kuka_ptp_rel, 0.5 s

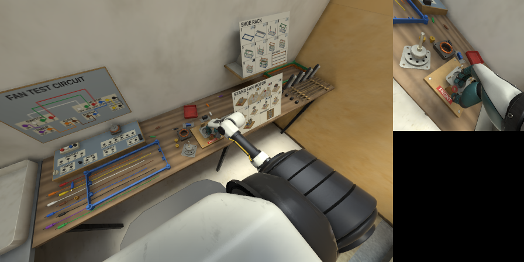R joints -10 33 109 38 -60 -9, 400 -341 879, -1 0 -100, 95 30 -1, 26, tips 15 27 124, 24 68 125, 6 68 125, -10 40 64, -22 39 58. Torso joints 459. Base. Head -29 55. Camera 53 -38 1553, 50 -28 -82, -49 -87 0

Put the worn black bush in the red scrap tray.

PTP_REL {A1 -0.08, A2 0.79, A3 0.93, A4 0.30, A5 -0.50, A6 0.88}
SET_middle({middle_x 0.0, middle_y -1.2, middle_z 0.3})
SET_ring({ring_x 0.0, ring_y 0.0, ring_z 2.0})
SET_little({little_x 0.8, little_y 0.0, little_z 1.6})
